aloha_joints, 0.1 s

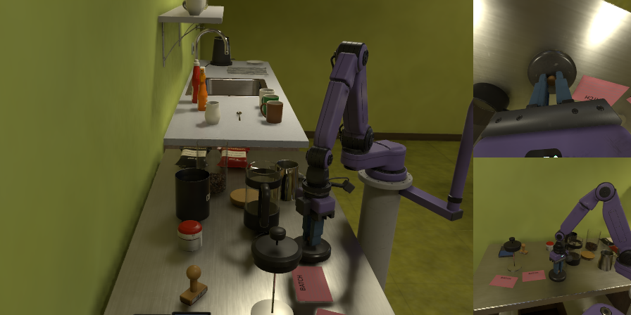R joints 2 -33 25 123 1 31 31, 399 157 40, 0 1 -100, 0 100 1, 18. Camera 1043 936 632, -44 -82 -36, -88 47 3
[0.033, -0.576, 0.440, 2.155, 0.011, 0.545, 0.536, 0.19]

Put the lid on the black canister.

[0.032, -0.575, 0.431, 2.154, 0.011, 0.555, 0.536, 0.10]
